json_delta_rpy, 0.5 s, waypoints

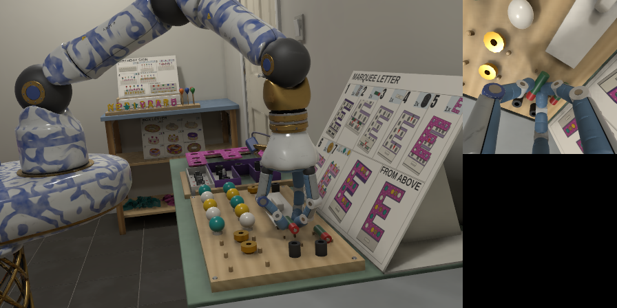R 319 -489 35, 0 -1 -100, 91 -41 0, 7, tips 0 -17 146, 6 7 143, -6 7 143. Base. Camera -128 -1035 304, 51 83 -21, 84 -54 -7

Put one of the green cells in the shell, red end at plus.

{"arm": {"position": {"x": 23.0, "y": 112.9, "z": 29.5}, "rotation": {"roll": 0.2, "pitch": 0.1, "yaw": 0.1}, "grip": 0.00, "thumb": {"thumb_x": 0.0, "thumb_y": 15.6, "thumb_z": -7.7}, "index": {"index_x": -11.2, "index_y": -9.8, "index_z": -9.1}, "middle": {"middle_x": 11.2, "middle_y": -10.0, "middle_z": -9.0}}}
